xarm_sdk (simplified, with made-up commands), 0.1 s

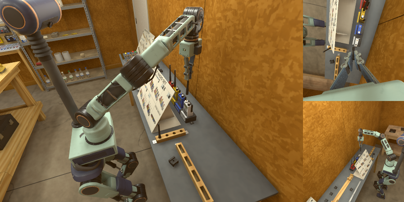R 552 13 1173, -2 0 -100, 90 43 -2, 8. Base. Camera 183 -639 1590, 19 77 -61, 95 -30 -9
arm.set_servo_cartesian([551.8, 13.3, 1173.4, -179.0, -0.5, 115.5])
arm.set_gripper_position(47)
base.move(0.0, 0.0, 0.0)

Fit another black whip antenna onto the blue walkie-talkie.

arm.set_servo_cartesian([567.7, 67.1, 1162.4, -179.4, -0.8, 140.5])
arm.set_gripper_position(0)
